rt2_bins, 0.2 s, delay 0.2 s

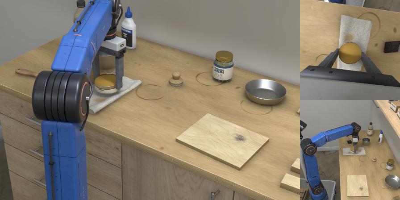R 682 225 48, 0 -1 -100, -15 99 -1, 89. Camera -310 -912 895, 62 59 -52, 69 -72 2

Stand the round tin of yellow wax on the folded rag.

0 128 128 128 128 128 128 91
